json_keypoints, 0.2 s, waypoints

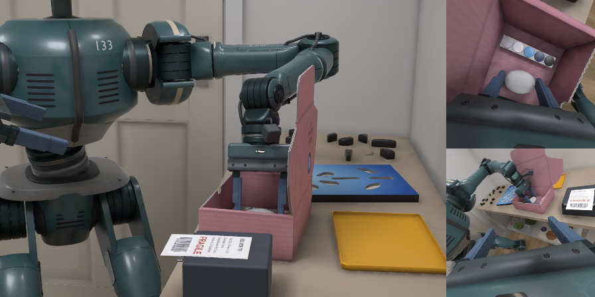R 440 -97 216, -19 91 -38, 97 11 -23, 110. L 438 250 36, 28 -15 -95, -47 -88 0, 63. Base. Camera 1388 -214 411, -90 37 -24, 38 92 0
{"right": {"points": [462.2, -205.7, 261.0, 376.6, -103.9, 230.5, 502.4, -90.0, 200.9]}, "left": {"points": [403.9, 268.1, 149.7, 418.4, 213.5, 36.0, 457.3, 286.6, 36.0]}, "base": [0.0, 0.0, 0.000]}

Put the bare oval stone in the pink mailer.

{"right": {"points": [462.2, -205.8, 261.1, 376.6, -104.0, 230.6, 502.4, -90.0, 201.0]}, "left": {"points": [403.4, 267.3, 138.2, 419.4, 214.3, 24.5, 456.0, 284.6, 24.5]}, "base": [0.0, -0.1, 0.000]}
